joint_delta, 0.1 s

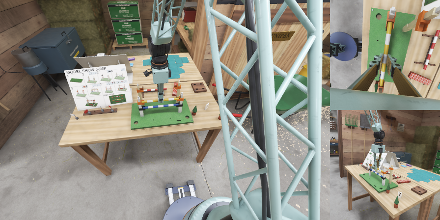R joints -22 33 112 0 35 102, 673 265 172, 0 0 -100, 98 17 0, 14. Torso joints 146. Base. Camera 58 213 754, 66 2 -75, 4 -100 0

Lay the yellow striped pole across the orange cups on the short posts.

R500501500500499500517
